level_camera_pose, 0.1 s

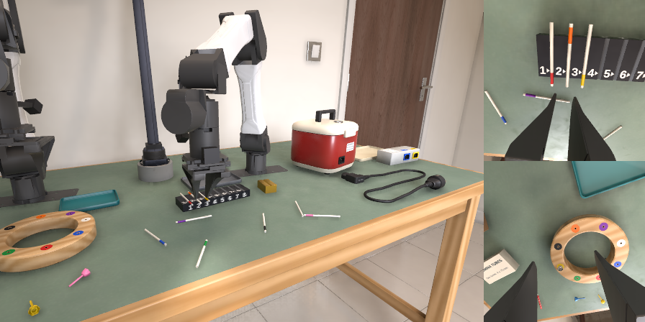R -399 159 478, -3 100 -3, 93 4 37, 75. L -87 231 566, 1 100 -6, 92 2 38, 22. Camera 276, 0 27 96, 100 0 0
R400540370497600497593504537075 L478558392501600494592502538022

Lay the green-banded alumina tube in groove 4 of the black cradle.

L479557382502599489596501527022
